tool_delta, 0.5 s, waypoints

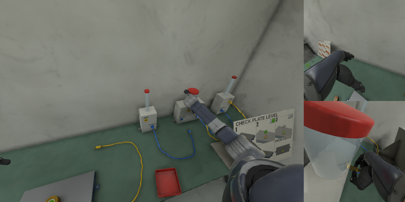R 334 552 585, 3 95 31, 97 -10 22, 1, tips 16 35 105, 19 57 107, 7 45 63, -10 44 56, -22 42 51. L -523 351 177, -2 87 49, 90 23 -37, 96, tips 15 12 123, 21 -106 124, 4 -106 125, -13 -107 122, -28 -104 102. Base. Camera 665, 0 61 80, 100 0 0

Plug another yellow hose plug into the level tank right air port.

R507496502500500500499t504521488i504479485m500500500r500500500l501500500 L500500500t500500500i500500500m500500500 B500500500
